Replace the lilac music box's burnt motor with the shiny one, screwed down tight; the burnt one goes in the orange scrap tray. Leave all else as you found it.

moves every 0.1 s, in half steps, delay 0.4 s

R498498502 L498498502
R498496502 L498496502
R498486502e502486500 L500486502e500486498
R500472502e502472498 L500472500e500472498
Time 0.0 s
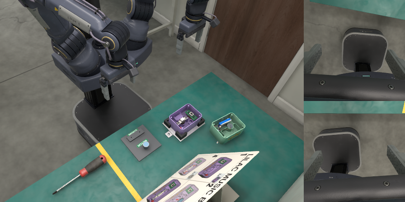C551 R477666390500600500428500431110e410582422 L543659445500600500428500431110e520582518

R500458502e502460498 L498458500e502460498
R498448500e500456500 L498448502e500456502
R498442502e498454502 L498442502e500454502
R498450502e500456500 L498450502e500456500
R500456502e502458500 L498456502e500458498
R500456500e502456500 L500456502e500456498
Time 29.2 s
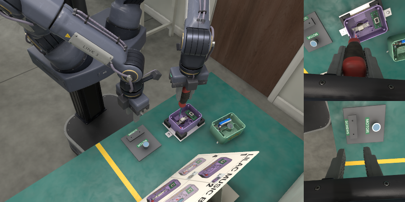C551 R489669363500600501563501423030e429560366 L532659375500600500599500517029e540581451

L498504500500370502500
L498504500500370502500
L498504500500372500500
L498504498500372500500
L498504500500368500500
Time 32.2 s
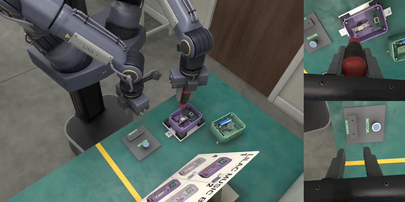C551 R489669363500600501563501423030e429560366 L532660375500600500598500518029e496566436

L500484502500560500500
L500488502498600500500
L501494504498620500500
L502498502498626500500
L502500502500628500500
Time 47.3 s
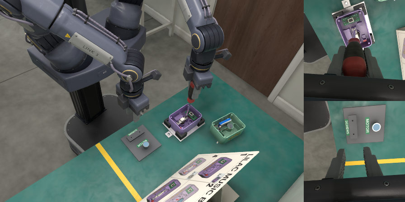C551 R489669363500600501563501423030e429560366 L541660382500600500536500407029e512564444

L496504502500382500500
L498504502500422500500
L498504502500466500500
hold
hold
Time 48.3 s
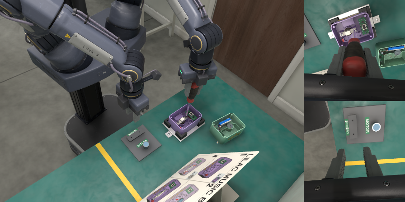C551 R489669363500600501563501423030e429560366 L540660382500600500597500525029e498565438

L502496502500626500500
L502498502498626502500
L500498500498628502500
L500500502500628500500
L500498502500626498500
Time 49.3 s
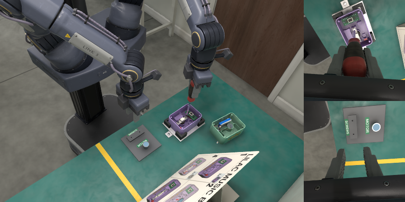C551 R489669363500600501563501423030e429560366 L541658381500600500508500400029e513563446

L498498502498628500500
L498500502500626500500
L498498502500626500500
L496498502500628500500
L496498502498626500500
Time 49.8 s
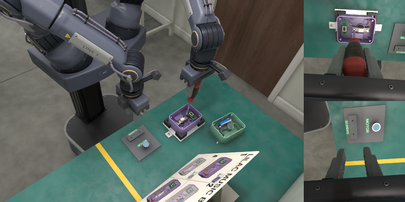C551 R489669363500600501563501423030e429560366 L540658381500600500413500450029e522565449

L496500502500626500500
L499500504500626500500
L499500504500628500500
L499498504498628500500e534524512
L498498502498626500500
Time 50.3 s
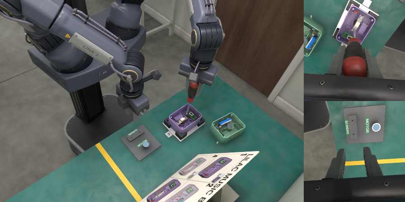C551 R489669363500600501563501423030e429560366 L540658381500600500411500546029e529569453

L501498504498628500500
L501498504500628498500
L501498504500626498500
L498498502500628500500
L500500502500618500500
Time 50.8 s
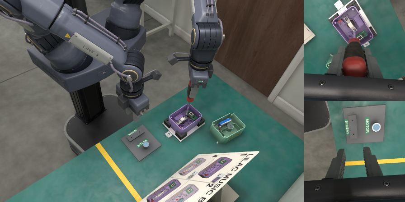C551 R489669363500600501563501423030e429560366 L540658381499600500513500599029e537574456

L500508502498574500500
L500516502498516500500
L498512502500448500500
L496506501500400500500
L496504501500378500500
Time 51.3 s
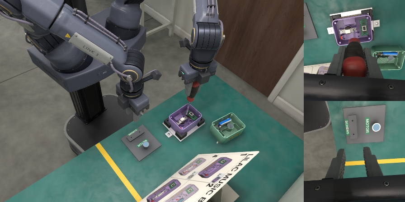C551 R489669363500600501563501423030e429560366 L540658382500600500594500533029e542579457

L498504500500374502500e483486490
L498504500500372502500
L498504500500368502500
L496504501500368500500
L498504500500368500500
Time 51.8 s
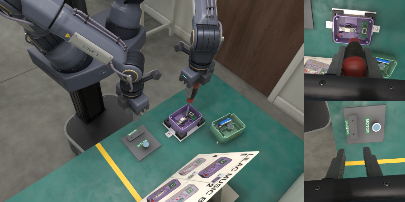C551 R489669363500600501563501423030e429560366 L540660382500600500571500571029e540577456

L498504500500370500500
L500504500500370502500
L500504502500370500500
L498504502500370500500
L498504502500368500500
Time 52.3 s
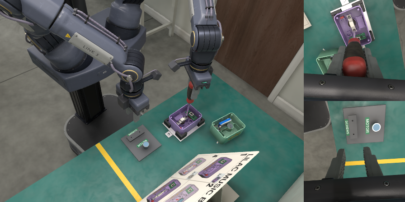C551 R489669363500600501563501423030e429560366 L540660381500600500467500594029e534572454

L500504502500372500500
L500504502500372500500
L501504504500372500500
L499504504500372500500
L499504504500370500500
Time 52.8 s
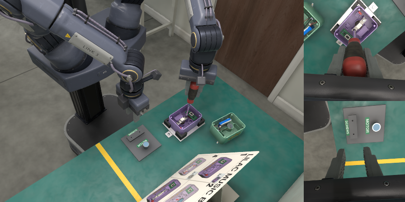C551 R489669363500600501563501423030e429560366 L540660381500600500401500510029e526568451

L499504504500370500500
L499504504500372500500e474498485
L499504504500370500500
L499504504500370502500
L499504504500370500500
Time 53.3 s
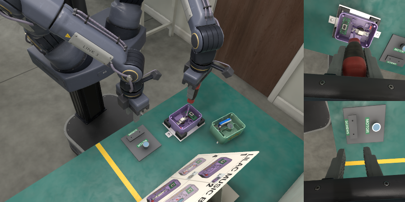C551 R489669363500600501563501423030e429560366 L541660381500600500438500421029e518565447

L497504504500370500500
L497504504500370500500
L497504504500370500500
L496504502500372500500
L496504502500380500500
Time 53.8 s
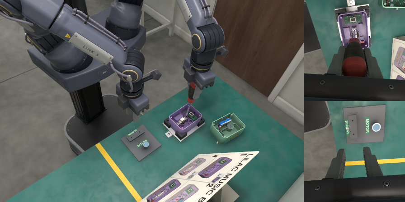C551 R489669363500600501563501423030e429560366 L541660382500600500554500416029e510564444

L496504502500418500500
L498504502500466500500
hold
hold
L498494502500506502500
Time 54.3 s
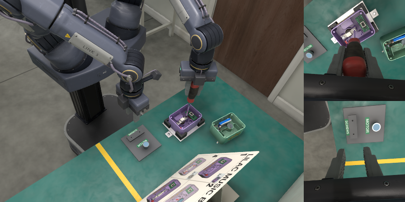C551 R489669363500600501563501423030e429560366 L540660382500600499599500510029e500564439

L498486502500522500500
L500484502500562500500
L501490504500600500500
L500496502500620500500
L500498502498624500500
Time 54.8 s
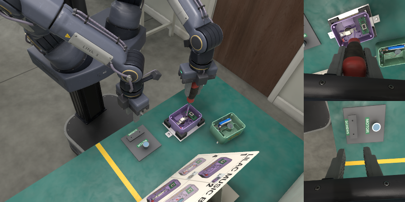C551 R489669363500600501563501423030e429560366 L540660382500600500597500523029e499564438

L502498502498630500500
L502498502500628500500
L500498500500626500500
L498498500500626500500
L500498502500626500500
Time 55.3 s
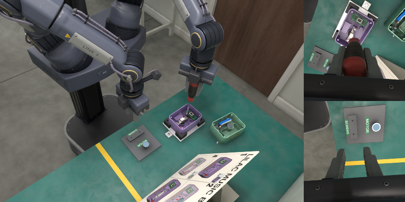C551 R489669363500600501563501423030e429560366 L540658382500600500583500445029e506563442

L498498502500628500500
L498498500500628500500
L498498500500628500500
L498498500500628500500
L498498502500628500500
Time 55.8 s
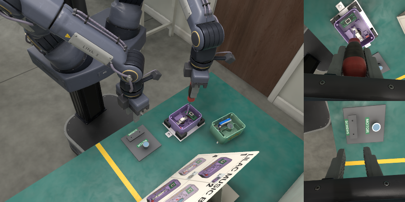C551 R489669363500600501563501423030e429560366 L541658381500600500497500400029e515563447

L498500502500628500500
L498500502500628500500
L496500502498628500500
L496498502498628500500
L497498504500626500500
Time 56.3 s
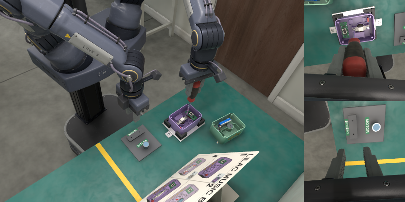C551 R489669363500600501563501423030e429560366 L540658381500600500405500470029e523566450

L499498504500626500500
L499498504500630500500
L499498504500628500500
L498500502498628500500
L501500504498628500500
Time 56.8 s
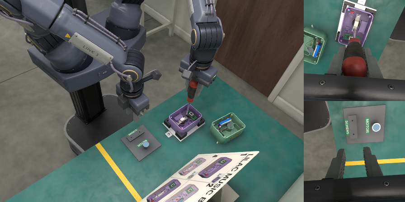C551 R489669363500600501563501423030e429560366 L540658381500600500431500572029e531569454

L501498504498628500500
L499498504500628500500
L498498502500628498500
L500500502498620500500
L500508502500574500500e521524503
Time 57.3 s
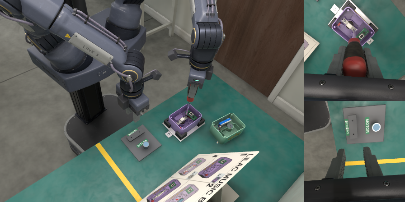C551 R489669363500600501563501423030e429560366 L540658382499600500535500594029e537574456

L500516502500514500500
L498512500500448500500
L496504502500400500500
L496504501500376500500
L496504501500370500500
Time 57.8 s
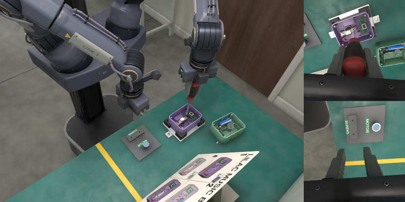C551 R489669363500600501563501423030e429560366 L540659382500600500597500522029e543579458

L498504500500370500500
L498504500500370500500
L498504500500370500500
L498504500500370500500
L500504500500370500500
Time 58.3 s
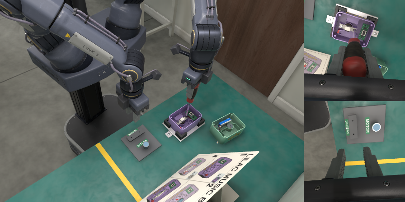C551 R489669363500600501563501423030e429560366 L540660382500600500554500584029e539576456

L500504502500368500500
L500504502500368500500
L500504502500370500500
L500504502500370500500
L500504502500372500500
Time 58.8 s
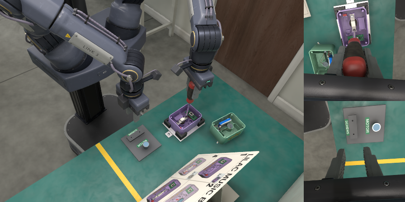C551 R489669363500600501563501423030e429560366 L540660381500600500458500591029e532571453

L500504502500372500500
L501504504500368500500
L499504504500368500500
L499504504500370500500
L499504504500368500500e472496483
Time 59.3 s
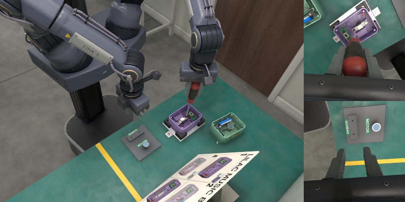C551 R489669363500600501563501423030e429560366 L540660381500600500401500490029e525567450

L499504504500370500500
L499504504500372500500
L499504504500370500500
L499504504500368500500
L496504502500370500500
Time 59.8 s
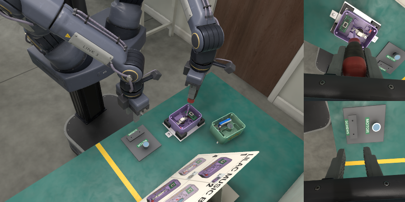C551 R489669363500600501563501423030e429560366 L541660381500600500468500405029e516564447

L496504502500370500500
L496504502500372500500
L496504502500370500500
L496504502500378500500
L498504502500418500500
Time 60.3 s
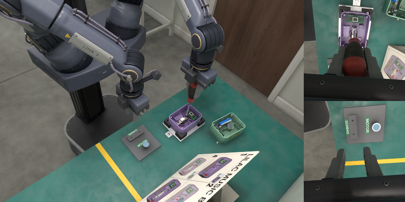C551 R489669363500600501563501423030e429560366 L541660382500600500571500430029e508563442

L498504502500464500500
hold
hold
L500494502500508500500
L500486502500522500500
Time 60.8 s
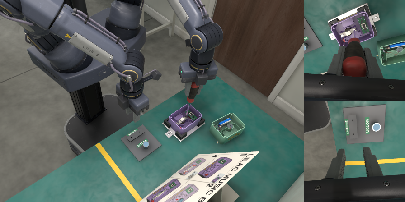C551 R489669363500600501563501423030e429560366 L540659382500600500598500522029e499564438

L501484504498560502500
L501490504498600502500
L501496504498622500500
L500498500500628498500
L500498502500626500500
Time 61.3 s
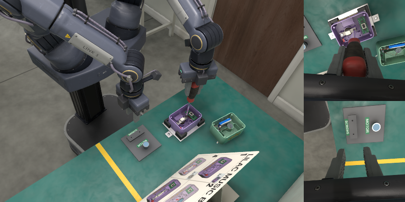C551 R489669363500600501563501423030e429560366 L540659382500600500598500521029e498564438

L500496500500628500500
L500498502498628500500
L500498500498628500500
L500498502500628500500
L498498500500626500500
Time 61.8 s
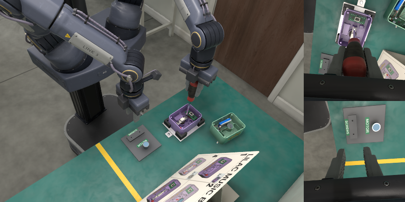C551 R489669363500600501563501423030e429560366 L540658382500600500569500427029e507563443

L498500500500626500500
L498500500500628500500
L498498502500628500500
L498498502500628500500
L498498502498626500500
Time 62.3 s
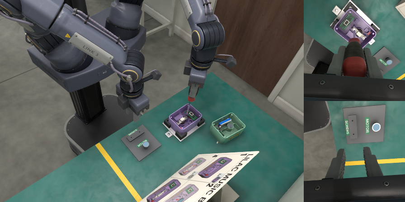C551 R489669363500600501563501423030e429560366 L541658381500600500464500407029e516564447

L498500502498626500500
L498498502500628500500
L496498502500630498500
L496498502500630500500
L497500504498626500500
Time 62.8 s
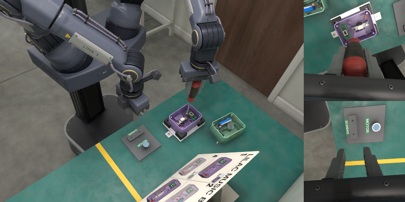C551 R489669363500600501563501423030e429560366 L540658381499600500400499491029e525566451

L499500504498626500500
L499498504500628500500
L501498504500628500500
L500498502498628500500
L501500504498626500500
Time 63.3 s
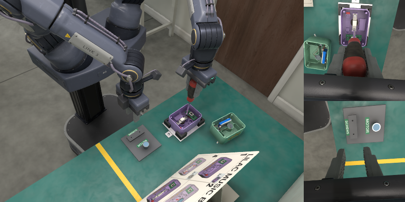C551 R489669363500600501563501423030e429560366 L540658381499600500449500586029e532570454

L499498504500628498500
L501498504500626498500e527528507
L500500502498616500500
L500510502500570502500
L498514502500514500500
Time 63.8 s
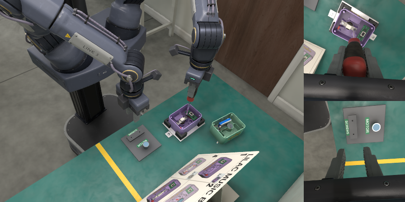C551 R489669363500600501563501423030e429560366 L540658381499600500556501583029e538575456

L496510501500448500500
L496504502500402500500
L496504501500378500500
L498504500500370500500
L498504500500370500500
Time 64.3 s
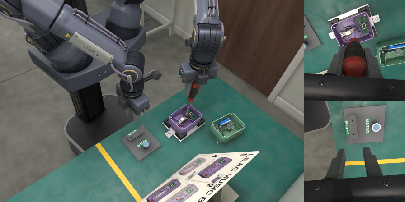C551 R489669363500600501563501423030e429560366 L540659382500600500597500524029e543580457

L498504500500370500500
L498504500500370500500
L498504500500372500500
L500504500500372500500
L500504502500372500500
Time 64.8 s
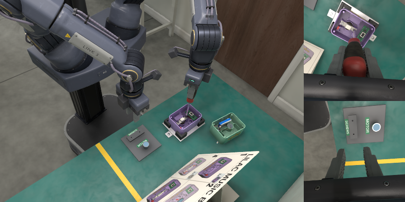C551 R489669363500600501563501423030e429560366 L540659381500600500534500594029e537575456

L500504502500368500500
L500504502500370500500
L500504502500370500500
L500504502500368500500
L500504502500368500500
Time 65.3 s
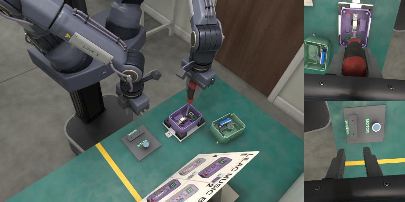C551 R489669363500600501563501423030e429560366 L540659381500600500430500571029e530570453

L500504502500370500500
L499504504500372500500e474494485
L499504504500370500500
L499504504500368500500
L499504504500368500500
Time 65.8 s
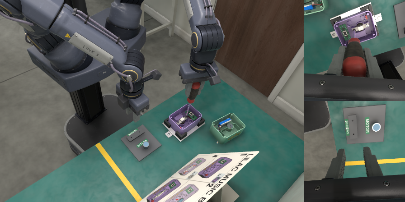C551 R489669363500600501563501423030e429560366 L541659381500600500403500477029e523566449

L499504504500372500500
L499504504500368500500
L499504504500372500500
L496504502500368500500
L496504502500370500500
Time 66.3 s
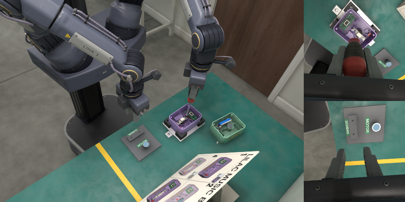C551 R489669363500600501563501423030e429560366 L541659381500600500488500401029e515564446

L496504502500370500500
L496504502500372500500
L496504502500378500500
L498504502500418500500
L498504502500466500500
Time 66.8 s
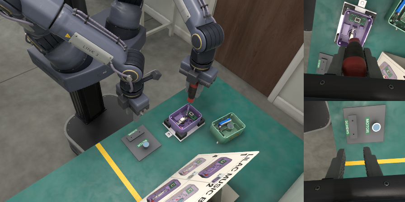C551 R489669363500600501563501423030e429560366 L541659382500600500585500448029e505563441

L498504502500492500500
hold
hold
L500494502498506500500
L501486504498522500500
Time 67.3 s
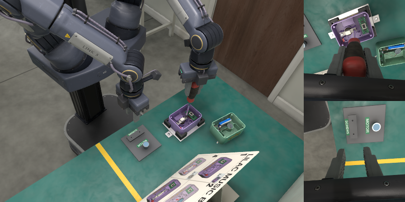C551 R489669363500600501563501423030e429560366 L540659382500600500597500524029e498565437

L500484502500562502500
L501490504500600500500
L500496502500622500500
L500498502498626500500
L500498502500626500500
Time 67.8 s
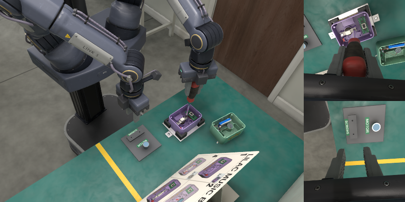C551 R489669363500600501563501423030e429560366 L540658382500600500598500518029e498564438

L500498502500626500500
L500498500500626500500
L500498500498628500500
L500498502498626500500
L498498502500628500500
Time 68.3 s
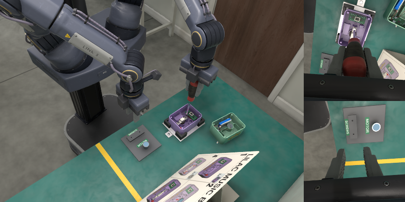C551 R489669363500600501563501423030e429560366 L541657382500600500568500427029e507563443

L498498502500626500500
L498498500500628500500
L498498500500626500500
L498498500500628500500
L498500502500630500500
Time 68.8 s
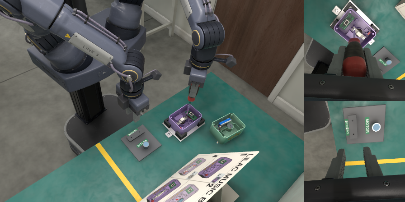C551 R489669363500600501563501423030e429560366 L541657381500600500464499407029e516563448

L498500502498628500500
L498498502498624500500
L499498504500626498500
L497498504500630498500
L496500502500628500500
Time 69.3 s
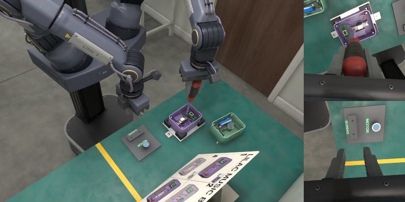C551 R489669363500600501563501423030e429560366 L540657381499600500400499493029e524566451

L498500502500626500500
L499500504500626500500
L499498504498626500500
L499498504498628500500
L501498504500626500500
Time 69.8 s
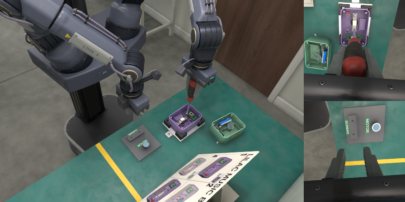C551 R489669363500600501563501423030e429560366 L540657381500600500449500586029e531570454

L501498504500626500500
L500498502500628500500
L500500502498618500500e527528507
L500508502498572500500
L498516502500514500500
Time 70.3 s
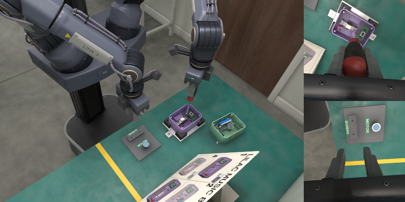C551 R489669363500600501563501423030e429560366 L540657382500600500555500584029e538574456

L498510502500448500500
L496504501500402500500
L498504500500378500500
L498504500500370500500
L498504500500370500500
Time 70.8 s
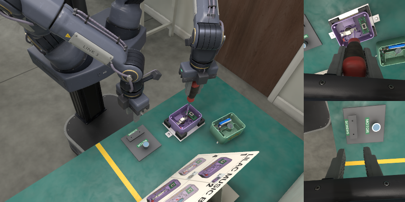C551 R489669363500600501563501423030e429560366 L540659382499600500597501524029e543579458

L498504500500372500500
L498504500500368500500
L498504500500368500500
L498504500500370500500
L500504500500368500500
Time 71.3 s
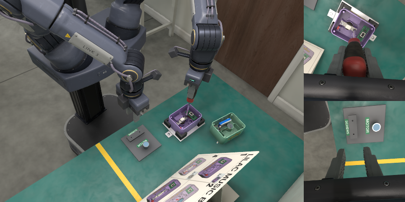C551 R489669363500600501563501423030e429560366 L540659382500600500534500594029e537574456

L500504502500368500500
L500504502500368500500
L500504502500372500500
L500504502500370500500
L500504502500370500500
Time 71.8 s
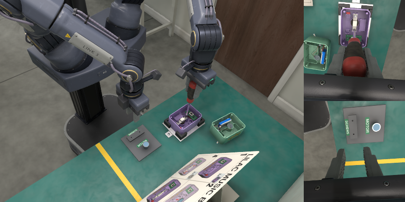C551 R489669363500600501563501423030e429560366 L540659381500600500430500572029e530569453

L501504504500368500500
L499504504500370500500e474494487
L499504504500370500500
L499504504500370500500
L499504504500368500500
